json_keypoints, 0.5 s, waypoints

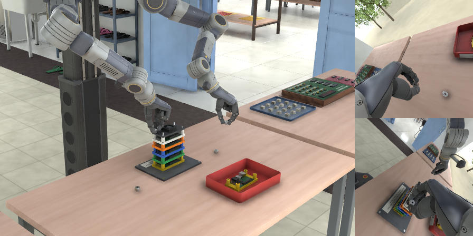R 366 -52 962, 0 0 -100, -13 99 0, 9, tips 15 35 124, 24 59 125, 7 59 125, -10 42 56, -22 42 51. L 435 267 918, 0 0 -100, -73 -69 0, 10, tips 15 -35 124, 24 -59 125, 6 -60 125, -10 -43 56, -22 -42 51. Base. Camera 1613 -1261 1686, -64 68 -37, 72 69 1
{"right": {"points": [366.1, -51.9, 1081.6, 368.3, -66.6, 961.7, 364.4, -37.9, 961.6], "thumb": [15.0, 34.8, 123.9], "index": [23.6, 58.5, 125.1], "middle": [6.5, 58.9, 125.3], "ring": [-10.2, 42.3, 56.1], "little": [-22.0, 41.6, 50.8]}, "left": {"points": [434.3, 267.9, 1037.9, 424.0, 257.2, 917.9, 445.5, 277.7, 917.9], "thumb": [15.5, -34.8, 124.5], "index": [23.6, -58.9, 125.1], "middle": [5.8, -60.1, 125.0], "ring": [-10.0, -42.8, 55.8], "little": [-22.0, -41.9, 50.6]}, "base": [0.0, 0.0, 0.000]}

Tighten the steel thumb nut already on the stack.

{"right": {"points": [366.6, -50.6, 1081.4, 365.5, -60.6, 961.4, 367.8, -40.8, 961.4], "thumb": [16.2, 47.4, 119.6], "index": [23.0, 52.9, 123.3], "middle": [6.3, 53.4, 123.0], "ring": [-10.6, 41.8, 56.7], "little": [-21.6, 41.7, 50.6]}, "left": {"points": [434.6, 268.4, 1037.7, 427.8, 260.9, 917.7, 442.2, 274.7, 917.7], "thumb": [16.5, -46.8, 120.5], "index": [22.7, -54.2, 123.9], "middle": [5.8, -53.1, 122.0], "ring": [-10.2, -43.1, 55.7], "little": [-21.6, -41.9, 50.5]}, "base": [0.2, 0.0, 0.000]}
